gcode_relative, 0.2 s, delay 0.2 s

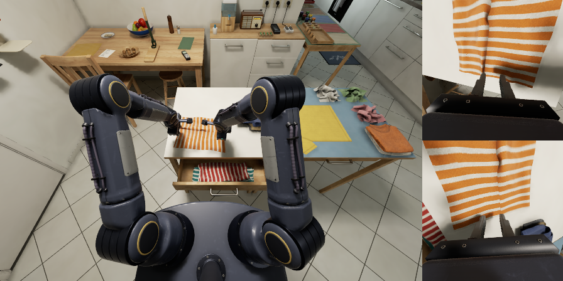R 556 -60 876, 36 -4 -93, 93 -11 36, 31. L 585 183 876, 36 -3 -93, -93 9 -37, 31. Base. Head 0 56. Camera 45 1 1571, 56 0 -83, 0 -100 0

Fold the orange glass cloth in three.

T1 G91 G1 X-17.2 Y0.1 Z0.7 A0.1 B3.9 C-0.6 S33.9
T2 G91 G1 X-16.3 Y2.0 Z1.2 A-0.1 B4.1 C0.9 S33.9
